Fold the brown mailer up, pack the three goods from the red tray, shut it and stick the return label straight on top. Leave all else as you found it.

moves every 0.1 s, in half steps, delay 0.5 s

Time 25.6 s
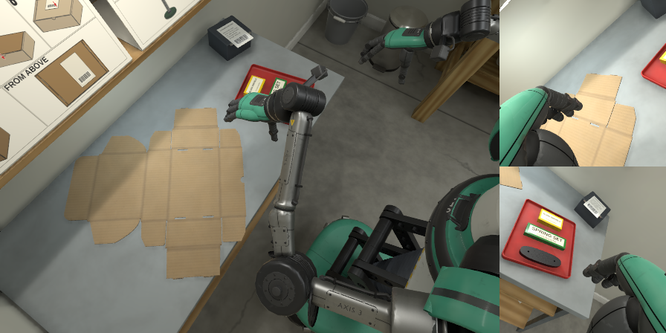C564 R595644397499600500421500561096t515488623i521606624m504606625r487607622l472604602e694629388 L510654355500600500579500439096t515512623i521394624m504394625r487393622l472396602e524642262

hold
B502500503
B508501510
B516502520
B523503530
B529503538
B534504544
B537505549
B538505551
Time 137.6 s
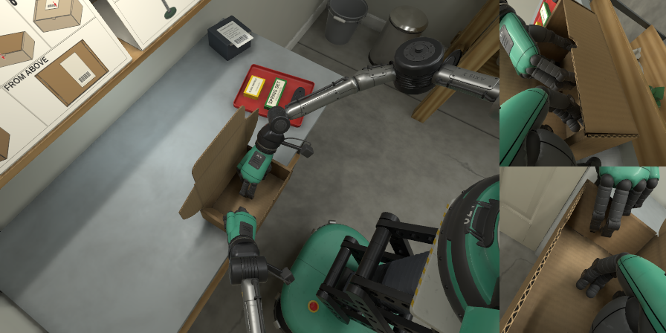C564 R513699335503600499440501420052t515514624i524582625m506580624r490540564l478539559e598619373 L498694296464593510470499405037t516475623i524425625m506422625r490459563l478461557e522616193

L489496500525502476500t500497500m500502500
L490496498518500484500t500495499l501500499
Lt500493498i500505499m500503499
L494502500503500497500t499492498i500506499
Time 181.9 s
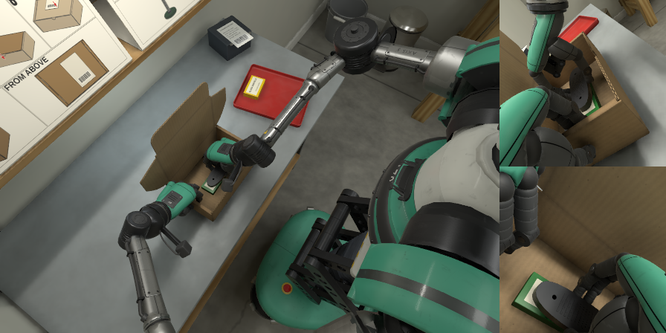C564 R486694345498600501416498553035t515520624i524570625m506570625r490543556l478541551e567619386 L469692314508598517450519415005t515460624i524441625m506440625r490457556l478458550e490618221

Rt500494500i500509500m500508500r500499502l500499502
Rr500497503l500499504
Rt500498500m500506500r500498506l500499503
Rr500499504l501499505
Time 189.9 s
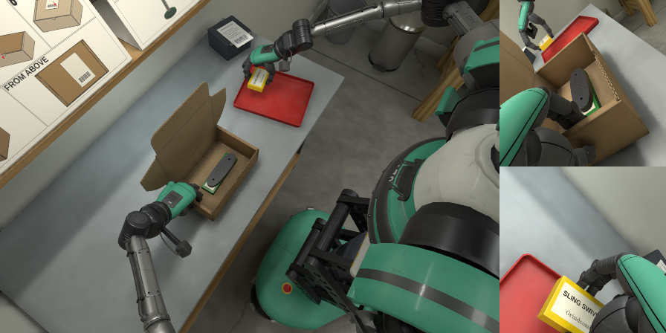C564 R516685424499600501406499534047t515516624i524578625m507578625r490542557l478541551e616603410 L469692314508598517450519415005t515460624i524441625m506440625r490457556l478458550e490618221

R495488387498518499500e457508499
R483492389498516499500e436510497
R465496397e417512491
R451498404e408512486
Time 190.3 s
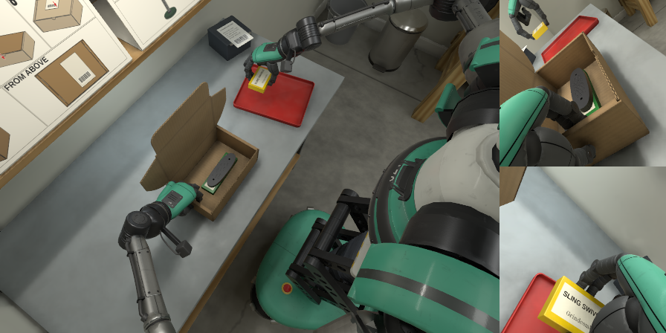C564 R516674410498600501409498542047t515516624i524578625m506578626r490542556l478541551e620599411 L469692314508598517450519415005t515460624i524441625m506440625r490457556l478458550e490618221

R444500410e403514477
R444500412e405516469
R444500412e407512463 Lt503486495i499508497
R442502411500500500500
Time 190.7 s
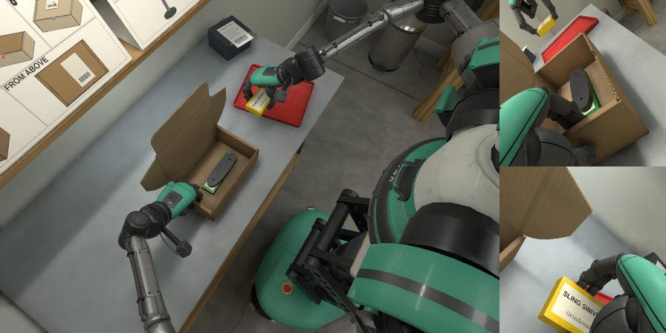C564 R514672387498600501415498553047t515516624i524578625m507578626r490542556l478541551e612601411 L469692314508598517450519415005t515460624i524441625m506440625r490457556l478458550e490618221

R442502411
R445504414
R454524429e435520447
R467550449t502515498r500501500e454526455
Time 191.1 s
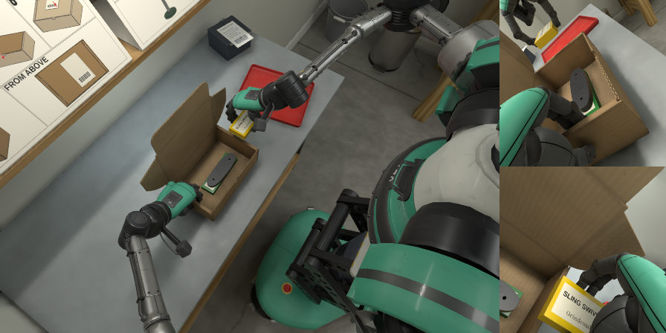C564 R502672368499600501415499553047t515516624i524578625m506578626r490542556l478541551e592604406 L469692314508598517450519415005t515460624i524441625m506440625r490457556l478458550e490618221

R483568473e476532468
R495572491e493534480
R502556501e500526489
R502536501
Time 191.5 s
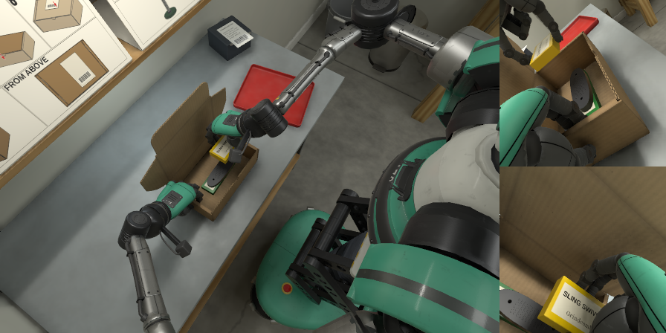C564 R489673349499600501415499553047t515516624i524578625m507578626r490542556l478541551e573608396 L469692314508598517450519415005t516460624i524441625m506440625r490457556l478458550e490618221

R502522501
R502512501
hold
R500500500500502500500
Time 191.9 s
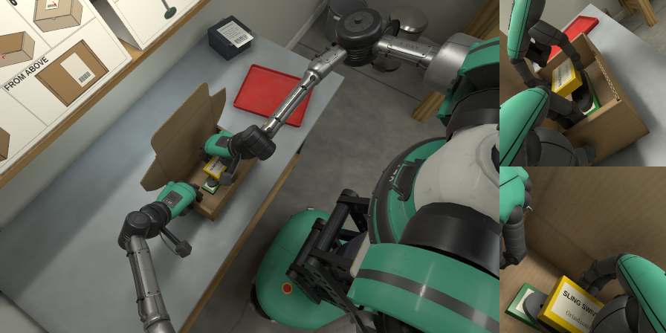C564 R486687344499600501415499553047t515516624i524578625m506578626r490543556l478541551e566614388 L469692314508598517450519415005t516460624i524441625m506440625r490457556l478458550e490618221

R500500500
hold
hold
hold
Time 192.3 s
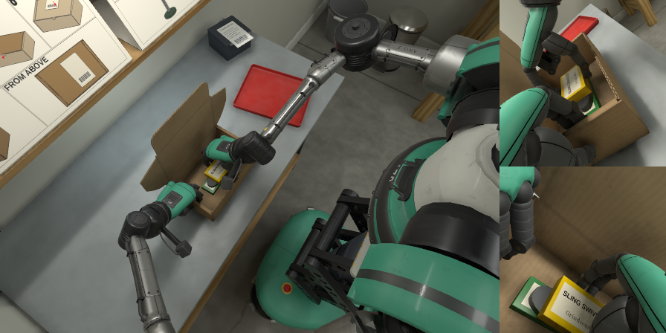C564 R486691344499600501415499553047t515516624i524578625m506578625r490543556l478541551e567617387 L469692314508598517450519415005t516460624i524441625m506440625r490457556l478458550e490618221

Rt500508499i499496500m500496499 Lt503477489i498512495m499511494l501500501
Rt499500500i500499500m500499500 Lt503472487i497515494m499514493
Rt500499500i500501500m500501500 Lt504472486
Rt500499500i500502500m500502500 Li497515494
Rt500499500i500503500m500503500
Rt500498500i500503500m500503500
Rt500493500i500506500m500506500r500498503l500500502
Rt500494500r500497504l500499503
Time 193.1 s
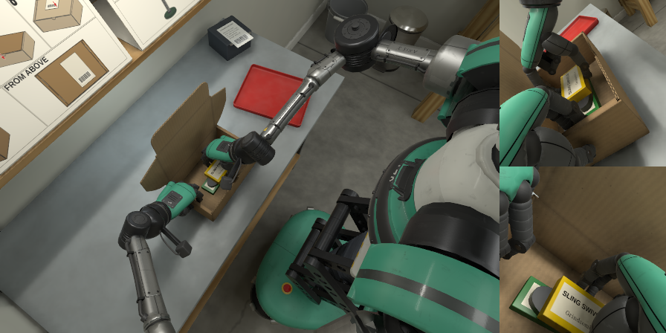C564 R486691344499600501416499554049t515514624i524579625m507578626r490543556l478541551e566617387 L469692314508598517450519415004t515459624i524441625m505440624r490457556l478458551e490618221

Rt500496500r500498507l501498506
hold
R500484500t500507500i500494500m500494500r500500505l501499505
R500456500t500512500i500488500m500488500r500500503
R499428502t500509500i499496500m500496499r500500501e502464516
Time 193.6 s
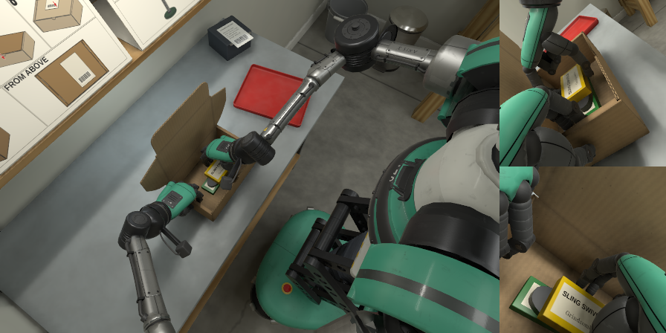C564 R486691344499600501416499554060t515509624i524585625m507584626r490542558l478541552e567617387 L469692314508598517450519415004t515459624i525441625m505440624r490457556l478458551e490618221

R501410503t500500499i500499500m500499500r500500501l500500501e501454518
R499408502502500501500t500502500i500496500m500496500e500456515
R499424502503500503500t500508500i500490500m500491500e502466512
R499436502504500506500t500505500i500497500m500497499e502472510 L503506503500502504500
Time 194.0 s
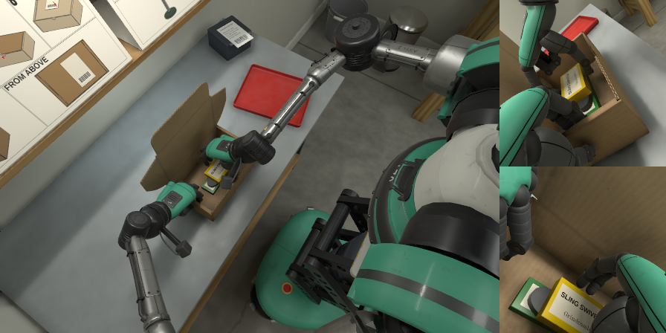C564 R486689345499600501416499554057t515511624i524583625m507582626r490540565l479539558e567617387 L469692314508598517450519415004t515459624i525441625m505440624r490457556l478458551e490618221

R499440502504500506500t501517497i499493499m499493498r500500497l500500498e503472508 L504520510504502512500
R498442504504500506500t500502500i500496500m500496500r499500500l501500500e503474508 L506524511504502512500
R496442505505500509500t500501501r500500501l500500501e502474505 L506524507501502507500t504469484
R493444506505500509500t500506499i500496499m500497499r500500501l500501500e502476505
